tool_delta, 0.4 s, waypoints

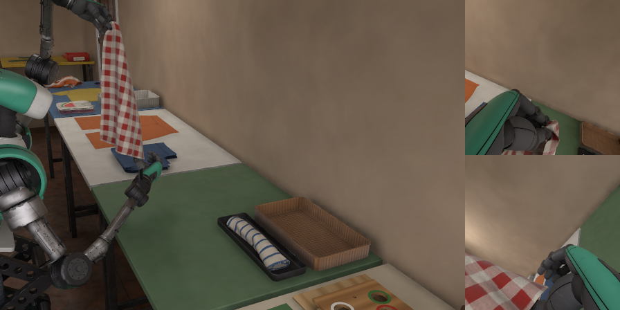R -308 588 1621, -53 -23 82, 84 0 54, 38, tips 15 19 125, 21 72 126, 4 73 125, -12 73 122, -28 75 109. L -407 134 1634, 67 65 -37, -46 -4 -89, 0, tips 16 -43 125, 25 -51 126, 5 -45 124, -13 -47 122, -28 -49 109. Base. Camera 768, 1 33 94, 100 -3 0

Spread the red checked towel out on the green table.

R500500500500500500485t500508500i500490500m500492500r500492500l500492500 L500500500500500500500t502473487i495517493m500505497r500500500l500500500 B500500500
